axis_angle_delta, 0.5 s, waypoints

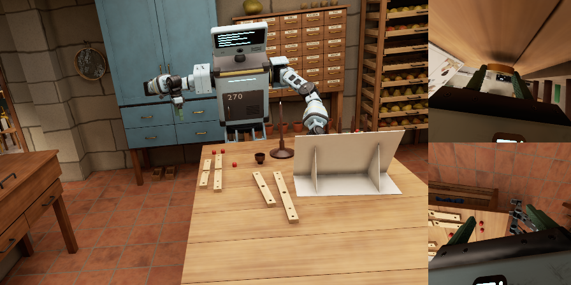R 314 -394 1027, 0 0 -100, -94 -34 0, 110. L 661 489 835, 13 80 -59, -99 16 1, 55. Base. Camera 2177 -84 1567, -93 -6 -36, -2 99 -11

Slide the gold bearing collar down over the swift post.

right position: -0.1 -0.1 0.0
left position: 0.2 -4.9 8.1; rotation: -0.58 0.44 -0.69 36.7; gripper: 4.5
base: 0.0 0.0 0.0
